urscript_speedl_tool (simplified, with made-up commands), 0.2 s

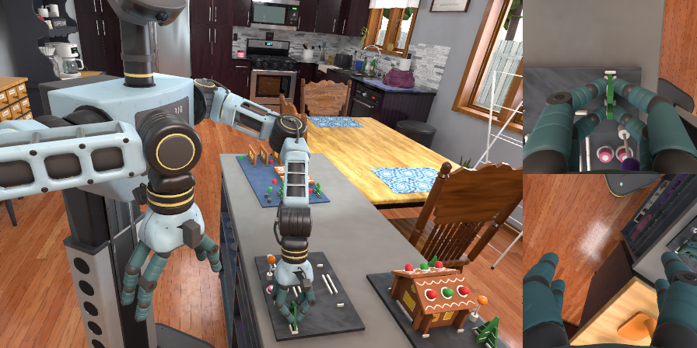R -103 363 369, 0 100 0, 66 0 75, 112, tips 19 -66 131, 19 66 131, -19 66 131, -19 -66 131. L 120 606 536, 7 97 -25, -98 2 -19, 0, tips 19 8 130, 19 -8 131, -19 -8 130, -19 8 130. Base. Camera 653, 3 43 90, 100 -8 0

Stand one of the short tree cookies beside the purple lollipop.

right: speedl(in_tool([0.000, 0.000, 0.000, 0.00, 0.00, 0.00]), a=5)
right: rq_move(0)
right: set_thumb([0.000, 0.000, 0.000])
right: set_index([0.000, 0.000, 0.000])
right: set_middle([0.000, 0.000, 0.000])
right: set_ring([0.000, 0.000, 0.000])
left: speedl(in_tool([0.007, -0.005, -0.029, 0.00, 0.00, 0.00]), a=5)
left: rq_move(254)
left: set_thumb([0.000, 0.000, 0.000])
left: set_index([0.000, 0.000, 0.000])
left: set_middle([0.000, 0.000, 0.000])
left: set_ring([0.000, 0.000, 0.000])
set_base([0.000, 0.000, 0.00])
